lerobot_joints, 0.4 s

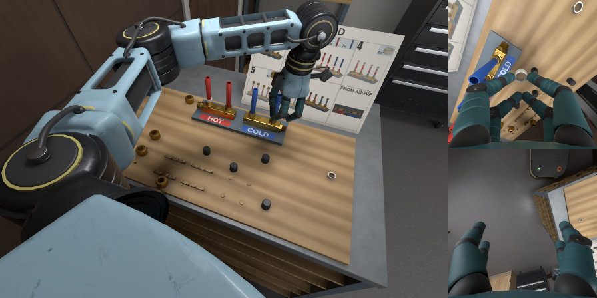R joints 150 54 -129 92 -58 102 120, 447 -321 360, 0 0 -100, 0 100 0, 112, tips 19 -66 131, 19 66 131, -19 66 131, -19 -66 131. L joints 87 45 -81 88 -92 100 -82, 513 233 159, -7 4 -100, -58 -82 1, 17, tips 19 14 130, 19 -19 130, -19 -7 131, -19 6 131. Torso joints 729. Base. Head 44 53. Camera 108 51 561, 43 42 -80, 69 -72 0
{"right_j1.pos": 149.7, "right_j2.pos": 53.8, "right_j3.pos": -128.9, "right_j4.pos": 91.6, "right_j5.pos": -58.2, "right_j6.pos": 102.2, "right_j7.pos": 119.5, "right_grip.pos": 100, "right_thumb_x.pos": 18.6, "right_thumb_y.pos": -65.9, "right_thumb_z.pos": 131.1, "right_index_x.pos": 18.6, "right_index_y.pos": 65.8, "right_index_z.pos": 131.2, "right_middle_x.pos": -18.6, "right_middle_y.pos": 65.8, "right_middle_z.pos": 131.2, "right_ring_x.pos": -18.6, "right_ring_y.pos": -65.8, "right_ring_z.pos": 131.2, "left_j1.pos": 86.6, "left_j2.pos": 44.9, "left_j3.pos": -81.4, "left_j4.pos": 88.2, "left_j5.pos": -91.8, "left_j6.pos": 100.5, "left_j7.pos": -82.2, "left_grip.pos": 15, "left_thumb_x.pos": 18.5, "left_thumb_y.pos": 14.4, "left_thumb_z.pos": 130.2, "left_index_x.pos": 18.6, "left_index_y.pos": -18.9, "left_index_z.pos": 130.2, "left_middle_x.pos": -18.6, "left_middle_y.pos": -6.6, "left_middle_z.pos": 130.5, "left_ring_x.pos": -18.6, "left_ring_y.pos": 6.5, "left_ring_z.pos": 130.5, "t1.pos": 728.6, "forward.pos": 0.0, "left.pos": 0.0, "turn_left.pos": 0.0, "pan.pos": 43.7, "tilt.pos": 52.8}

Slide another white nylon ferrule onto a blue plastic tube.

{"right_j1.pos": 149.7, "right_j2.pos": 53.8, "right_j3.pos": -128.9, "right_j4.pos": 91.6, "right_j5.pos": -58.2, "right_j6.pos": 102.2, "right_j7.pos": 119.5, "right_grip.pos": 100, "right_thumb_x.pos": 18.6, "right_thumb_y.pos": -65.8, "right_thumb_z.pos": 131.2, "right_index_x.pos": 18.6, "right_index_y.pos": 65.7, "right_index_z.pos": 131.2, "right_middle_x.pos": -18.6, "right_middle_y.pos": 65.7, "right_middle_z.pos": 131.2, "right_ring_x.pos": -18.6, "right_ring_y.pos": -65.7, "right_ring_z.pos": 131.2, "left_j1.pos": 91.7, "left_j2.pos": 44.2, "left_j3.pos": -80.4, "left_j4.pos": 75.5, "left_j5.pos": -92.5, "left_j6.pos": 105.4, "left_j7.pos": -102.0, "left_grip.pos": 2, "left_thumb_x.pos": 18.5, "left_thumb_y.pos": 12.7, "left_thumb_z.pos": 129.6, "left_index_x.pos": 18.6, "left_index_y.pos": -16.1, "left_index_z.pos": 129.4, "left_middle_x.pos": -18.6, "left_middle_y.pos": -3.7, "left_middle_z.pos": 129.2, "left_ring_x.pos": -18.6, "left_ring_y.pos": 3.5, "left_ring_z.pos": 129.2, "t1.pos": 728.6, "forward.pos": -0.1, "left.pos": 0.0, "turn_left.pos": 0.0, "pan.pos": 43.7, "tilt.pos": 52.8}
